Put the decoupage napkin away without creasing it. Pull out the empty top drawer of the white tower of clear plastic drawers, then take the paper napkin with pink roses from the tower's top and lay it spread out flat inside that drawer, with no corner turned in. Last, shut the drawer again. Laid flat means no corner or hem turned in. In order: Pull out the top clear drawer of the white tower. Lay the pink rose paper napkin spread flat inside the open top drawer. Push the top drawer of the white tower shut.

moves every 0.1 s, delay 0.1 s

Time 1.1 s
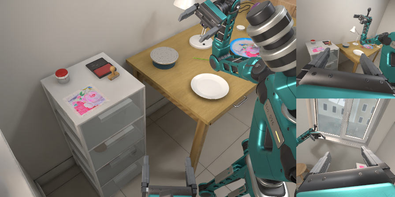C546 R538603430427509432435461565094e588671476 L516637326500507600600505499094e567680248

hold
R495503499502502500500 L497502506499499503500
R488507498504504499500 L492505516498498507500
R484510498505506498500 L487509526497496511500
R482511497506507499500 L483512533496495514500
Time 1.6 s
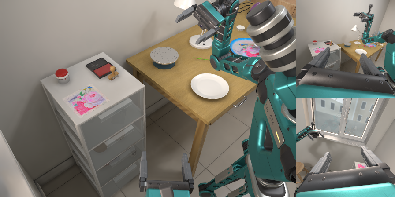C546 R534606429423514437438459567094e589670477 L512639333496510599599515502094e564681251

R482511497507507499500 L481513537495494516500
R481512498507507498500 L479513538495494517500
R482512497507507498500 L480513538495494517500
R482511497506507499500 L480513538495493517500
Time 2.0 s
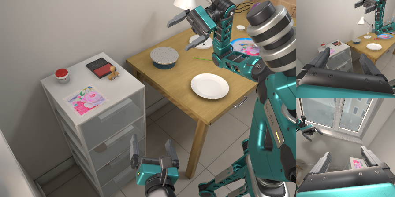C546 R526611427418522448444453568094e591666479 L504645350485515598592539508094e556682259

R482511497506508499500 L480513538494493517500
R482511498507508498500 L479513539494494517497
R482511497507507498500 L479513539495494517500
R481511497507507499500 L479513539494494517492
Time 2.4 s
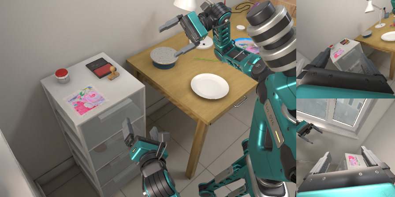C546 R517616426413529460451447569094e593660482 L495650368472517594577563512091e550684270

R481511498507507499500 L479513539492494516500
R482511498506507499500 L479514539491494515492
R483510498506507499500 L479514538490495515500
R482511498507507498500 L479514538490495515491
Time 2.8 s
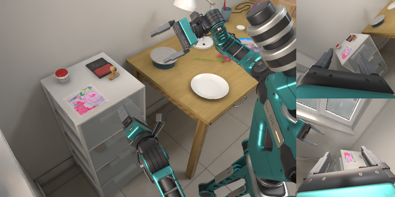C546 R509621425410534473458441569094e591653483 L486656385460521589559581507076e543683284

R482511497507507498500 L479513537490495515500
R482511497506507498500 L480513537489495515491
R484509497506507499500 L480514537489495514500
R487508498505506499500 L480514537489495514491
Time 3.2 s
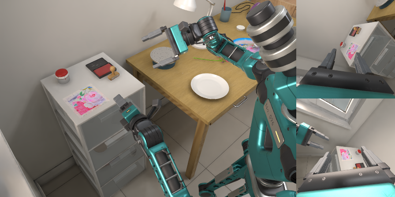C546 R501626424408538487464435567094e579653479 L477662402449524582539592497058e540680300

R491506499503503499500 L480513537489495514500
L480512536490495514497
R500500500 L484510529492496512500
R500499499500500500500 L489508521494497508500
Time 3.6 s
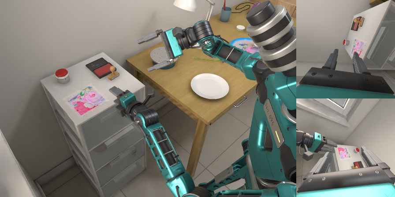C546 R499627424408539491465433566094e577653478 L469667417439524575520597485046e539676316

R500500499 L493504512496498504500
L497502504e498495503
L500501500500500501500
hold
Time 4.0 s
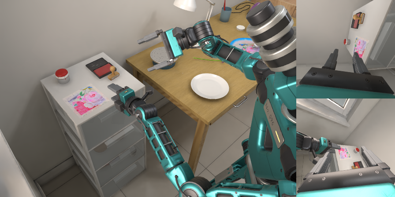C546 R499627423408539491465433566094e576653478 L467668420436524573516597482046e539674319

L500500500
R500501500 L499502500
R500506500e499507500 L500506500e500506500
R500512500e499513500 L500512500e500513500
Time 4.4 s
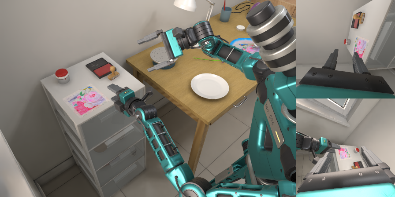C546 R499629423408539491465433566094e576655478 L467669420437524574515597482046e539675319

R500518500e499518500 L500518500e500518500
R500522500e501521500 L500522500e501521500
R500526500e504523501 L500526500e502523500
R500523501e503521501 L500524500e501521500
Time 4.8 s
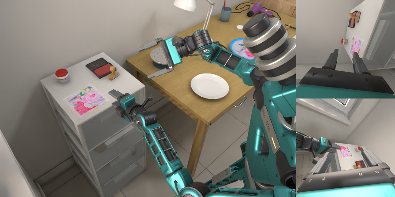C546 R499639423408539491465433566094e577664478 L467679420437524573515597482046e539684319

R500519501e500519500 L500519500e500519500
R500518500e499519500 L500518500e500519500
R500519499e499519500 L500519500e500520500
R500520500e499520500 L500521500e500520500
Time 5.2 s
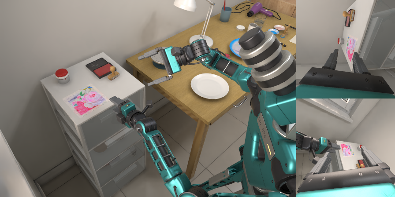C546 R499647423408539491465433566094e577673478 L467688420437524573515597482046e539693319

R500520500e500520500 L500520500e500520500
R500520500e500520500 L500520500e500520500
R500519500e499520500 L500520500e500520500
R500520500e500520500 L500520500e500520500
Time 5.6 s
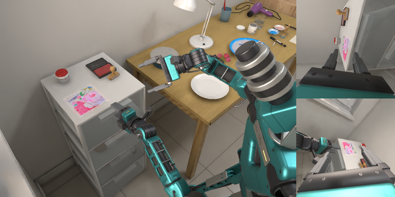C546 R499656424408539491465433566094e577682478 L467697420437524573515597482046e539702319

R500519500e499519500 L500519500e500519500
R500520500e500519500 L500519500e500519500
R500519500e499519500 L500518500e500519500
R500518500e499519500 L500518500e499519500
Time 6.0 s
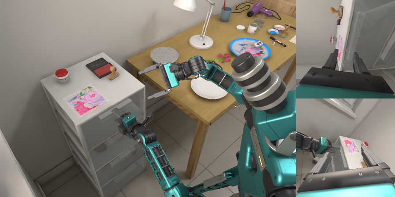C546 R499665423408539491465433566094e577690478 L467706420437524573515597482046e539711319

R500515500e496518499 L500515500e499518500
R500510500e496513499 L500510500e499513500
R500504500
hold
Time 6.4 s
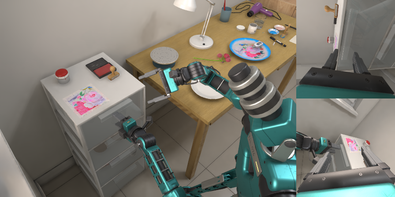C546 R499670424408539491465433566094e576696478 L467710420437524573516597482046e539717319

hold
L500502500
hold
L499501501
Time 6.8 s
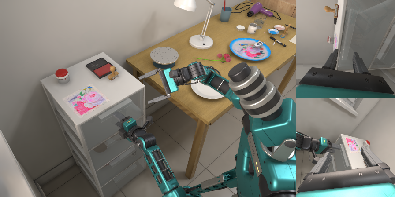C546 R499670423408539491465433566094e576696478 L467710420437524574515597482046e539717319

L495505506502500501500
L490508511503500502497
L487509513503500502500
L487507514503500502500
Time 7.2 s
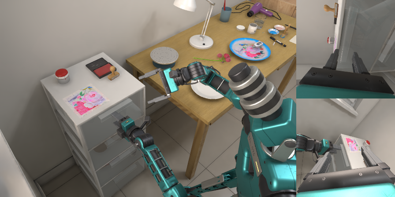C546 R499670423408539491465433566094e576696478 L463713425436520574513598485043e540715324

L489506513
L490503512501499501500
L491501511
L493501509500500500500
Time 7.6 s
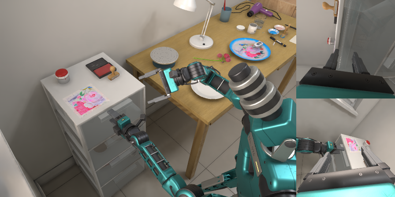C546 R499670424408539491465433566094e576696478 L458715430435517574512599487043e540709332

L496500504
hold
hold
L499500500500500500460
L499500500500500500460
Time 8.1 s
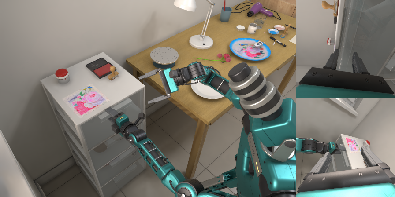C546 R499670423408539491465433566094e576696478 L457715431436517574512598487043e540706333

L500500500500500500460
L500501500500500500465
hold
hold
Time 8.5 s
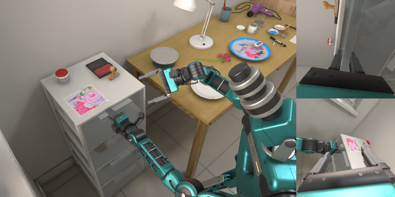C546 R499670423408539491465433566094e576696478 L457714431436516575511599488027e540706334

hold
hold
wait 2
R492505499503503499496 L505502495
R484510498506506497489 L509502490
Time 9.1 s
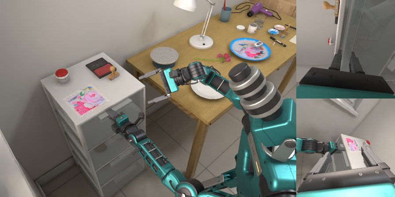C546 R499670424408539492465433566094e575696477 L457714431435516575511599488027e540708332

R477514496508508495500 L514502484
R473517496510510494490 L520502478
R471519495511511493500 L525502472e504529464
R472518495511511493493e472487480 L528502468e506528461
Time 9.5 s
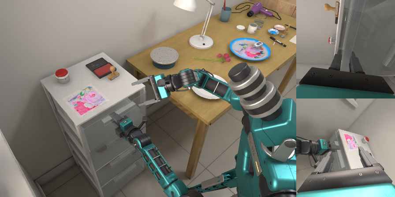C546 R487677422412547510468427561077e561695467 L464714423435516574511599488027e542721321

R472518495511511493500e476478483 L530502466
R472518496512511493493e477477481 L531502465
R472518496512511493500e478479479 L532502465
R473518496511511494493e478479475 L532502465
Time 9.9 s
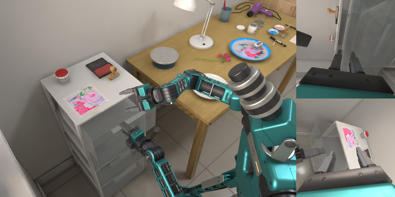C546 R475685420421552533469420552063e550686459 L477714408435516574511599488027e548732305

R472518495511511494500e478478471 L532502465
R472517495510510493494e479477467 L531502465e508506480
R474516495510510493500e481479465 L531502466e517509465
R476515496509509494500e483482463 L531501466e518506465
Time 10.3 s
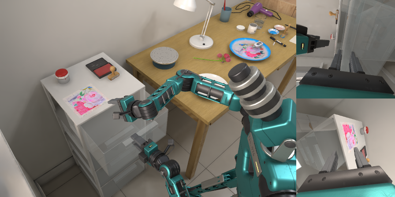C546 R462693418434552555469415543050e541676444 L491714392435516574511599488027e556739289

R481512496507507496500e487486467 L527501470
R487509497504505497500e493492477 L522501477
Re496495488 L516501483
R499501499500500499497 L512501488
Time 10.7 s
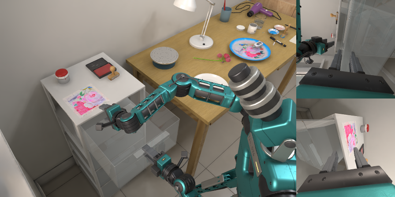C546 R455697417444550566468413538050e537671433 L502714380435516574511599488027e563741278

R500501500 L507501494
hold
hold
hold
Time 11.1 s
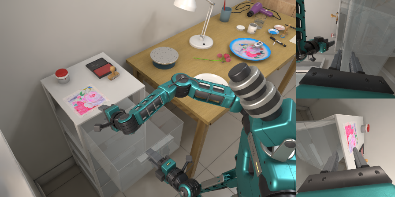C546 R455697417444550566467413538047e537671433 L504714377435516574511599488027e564741277

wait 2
R493506508503500503500e499500499
R485512516507500506500e500499499
R480515521508500507500e499498496
R478516523508500507500e499500494
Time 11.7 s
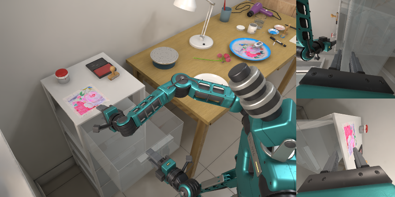C546 R449702423441540570474408530047e537671432 L504714377435516574511599488027e564741277

R478515525505500505500e498504494
R480513524502499502500e498505496
R482511521e498508496
R484511518
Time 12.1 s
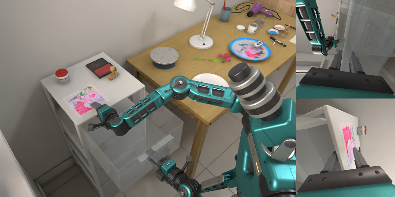C546 R440708433439534571478406526047e536674430 L504714377435516574511599488027e564741277

R490512513500500500500
R496509505
R504506495
R511502487
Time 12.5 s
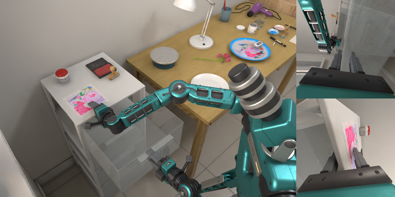C546 R438712435439533572478406525047e535677429 L504714377435516574511599488027e564741277

R514502484
R514502483
R514502484
R512501487
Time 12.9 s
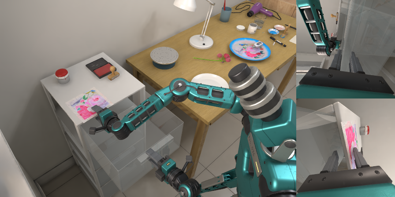C546 R444712428438533571478406525047e536675430 L504714377435516574511599489027e564741277

R508497493
R503493497
hold
R500498500
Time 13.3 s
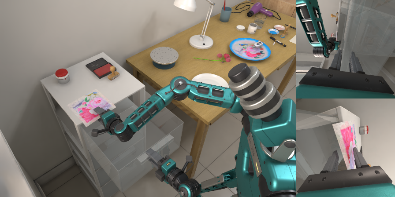C546 R445710426439534571478406525047e536673430 L504714377435516574511599489026e564741277

hold
hold
R502496499500500500489
R504493498500500500478
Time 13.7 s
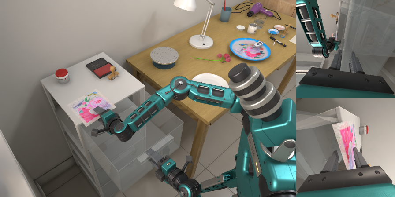C546 R446709426439534571478406525046e536673431 L504714377435516574511599489026e564741277

R504493498
R503493497500500500477
R503493497
R504494498
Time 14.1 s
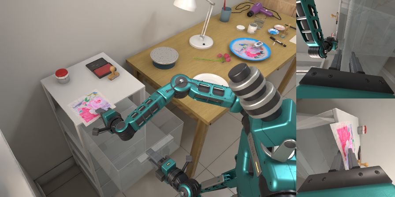C546 R447706425439534571478406525014e537671431 L504714377435516574511599489026e564741277

R502496499
hold
hold
R500500500500500500486
hold
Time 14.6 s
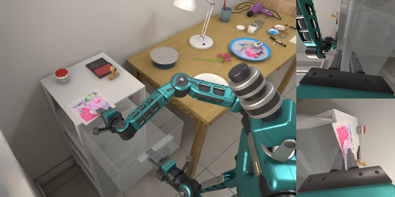C546 R448705425439534571478406525014e537670432 L504714377435516574511599489026e564741277

hold
hold
hold
hold
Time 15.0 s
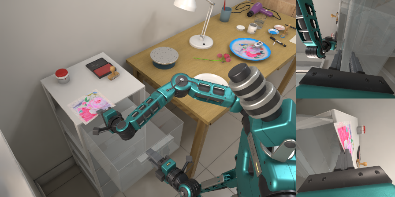C546 R448705425439534571478406525002e537670432 L504714377435516574511599489026e564741277

R502488498
R504476496
R505468496498500499500
R505466496497500498500
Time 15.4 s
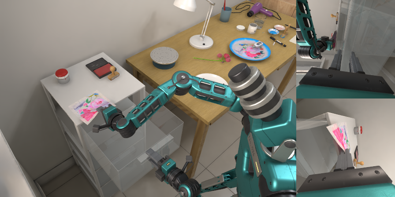C546 R449696423439535571477406526002e538665432 L504714377435516574511599489026e564741277

R506463495494500495500
R507463495492500492500
R507466496489501490500
R507468495487500489500
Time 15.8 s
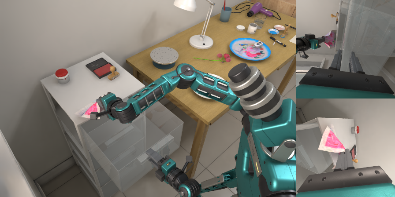C546 R452680421444550566467413538002e540656432 L504714377435515574510599489026e564741277

R508469495487500489500
R509472495487500490500
R514485494491500492500
R519500495495500495500
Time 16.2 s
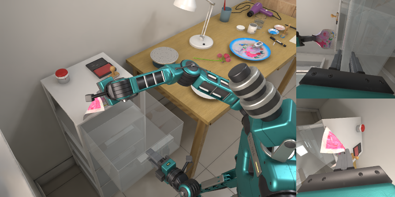C546 R457669418453569555455427552002e541650429 L504714377435515574510599489026e564741277

R516520501496500496500
R511537507495500496500
R507546511494501495500
R505548512494500495500
